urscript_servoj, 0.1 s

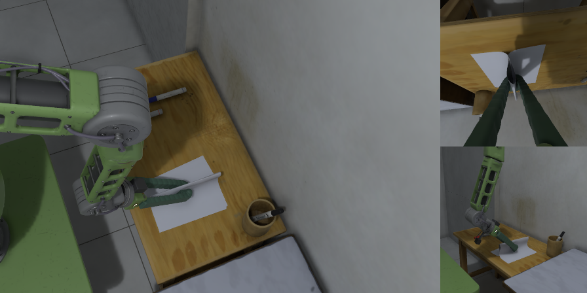R joints 14 102 97 -13 -65 -6, 603 -69 524, 73 2 -69, -3 100 0, 1. Torso joints 61. Camera 386 -502 1796, 26 37 -89, 91 -40 10
servoj([0.2481, 1.7850, 1.6892, -0.2232, -1.1382, -0.1028])
rq_move(252)
set_torso([0.061])

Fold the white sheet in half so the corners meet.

servoj([0.2291, 1.7626, 1.7203, -0.1853, -1.1467, -0.1155])
rq_move(255)
